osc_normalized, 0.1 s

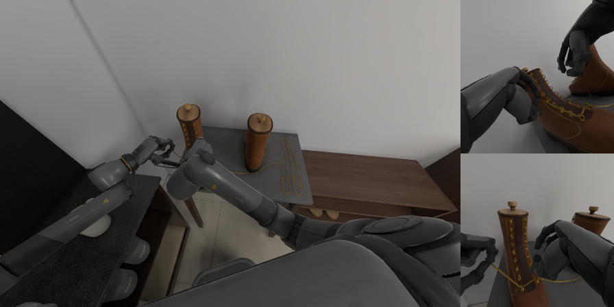R 536 6 188, 64 18 -75, 59 -74 32, 2, tips 18 33 108, 25 60 108, 6 43 75, -13 40 67. L 581 95 174, 37 -65 -67, -47 49 -74, 0, tips 17 -40 107, 24 -52 110, 6 -44 66, -13 -42 58. Base. Camera 125 -20 632, 62 -17 -76, -27 -96 0

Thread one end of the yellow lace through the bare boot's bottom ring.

[0.018, 0.010, 0.047, 0.061, -0.091, 0.013, 0.95, 0.000, 0.000, 0.000, 0.000, 0.000, 0.000, 0.000, 0.000, 0.000, 0.000, 0.000, 0.000, 0.028, 0.008, 0.088, 0.017, -0.106, -0.035, 1.00, 0.000, 0.000, 0.000, 0.000, 0.000, 0.000, 0.000, 0.000, 0.000, 0.000, 0.000, 0.000, 0.000, 0.000, 0.000]
